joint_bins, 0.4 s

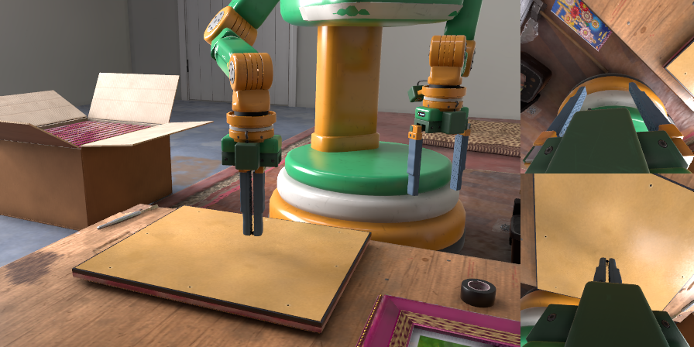R joints -14 38 7 90 40 -80 26, 245 -348 61, 0 1 -100, -52 -86 -1, 5. L joints -1 -7 -45 96 -6 -101 44, 227 -4 85, 0 0 -100, 0 -100 0, 80. Torso joints 265. Camera 911 -584 334, -90 34 -26, 35 94 0

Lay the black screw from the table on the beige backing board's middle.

127 127 129 99 132 151 108 15 128 128 128 128 128 128 128 255 128
